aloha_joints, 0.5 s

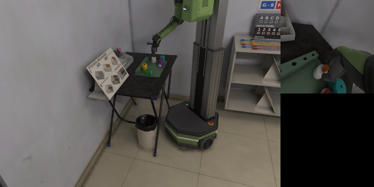R joints -34 36 104 -88 127, 167 -447 789, 0 0 -100, -36 -93 0, 37, tips 14 21 125, 24 73 125, 7 73 126, -10 40 66. Torso joints 818. Base. Camera 1168 1352 1628, -35 -77 -53, -89 45 -6
[-0.600, 0.623, 1.819, -1.542, 2.213, 0.39, 0.014, 0.021, 0.125, 0.024, 0.073, 0.125, 0.007, 0.073, 0.126, -0.010, 0.040, 0.066, 0.818, 0.000, 0.000, 0.000]

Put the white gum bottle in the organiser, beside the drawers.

[-0.600, 0.623, 1.820, -1.542, 2.213, 0.16, 0.015, 0.032, 0.125, 0.024, 0.062, 0.125, 0.007, 0.061, 0.126, -0.010, 0.041, 0.065, 0.818, 0.000, 0.000, 0.000]
